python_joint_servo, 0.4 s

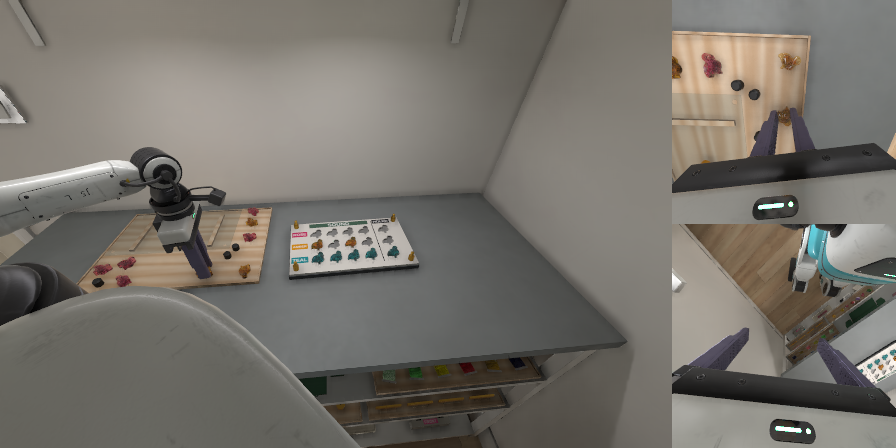R joints -8 136 51 107 -33 103 -130, 292 -231 383, 0 0 -100, 0 100 0, 128. L joints 96 119 -102 116 -96 86 -35, 212 558 26, -1 0 -100, -53 -85 0, 23. Torso joints 325. Base. Head 43 39. Camera 133 58 485, 57 53 -63, 68 -73 0
right.servo_j([-0.143, 2.379, 0.897, 1.865, -0.584, 1.790, -2.278])
right.gripper.move(0.128)
left.servo_j([1.675, 2.083, -1.775, 2.017, -1.668, 1.496, -0.612])
left.gripper.move(0.023)
torso.move(0.325)
base.move(0.000, 0.000, 0.000)
head.move(0.750, 0.681)

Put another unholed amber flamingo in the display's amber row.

right.servo_j([-0.144, 2.377, 0.896, 1.869, -0.586, 1.788, -2.277])
left.servo_j([1.711, 2.084, -1.717, 2.025, -1.646, 1.585, -0.623])
left.gripper.move(0.000)
torso.move(0.326)
